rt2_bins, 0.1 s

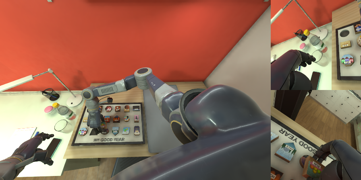R 360 54 69, -2 -7 -100, -87 50 -2, 35, tips 15 21 124, 23 71 125, 6 71 125, -10 42 56, -22 42 51. L 330 273 186, 0 -1 -100, -100 0 0, 96, tips 15 12 123, 21 -106 124, 4 -106 125, -13 -107 122, -28 -104 102. Base. Head -31 52. Camera 98 -37 672, 53 -31 -79, -51 -86 0

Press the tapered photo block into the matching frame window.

0 129 143 126 127 127 130 201 128 128 128 128 128 128 128 128 128 128 128 128 128 128 128 128 128 128 128 128 128 0 128 128 128 128 128 128 128 128 128 128 128 128 128 128 128 128 128 128 128 128
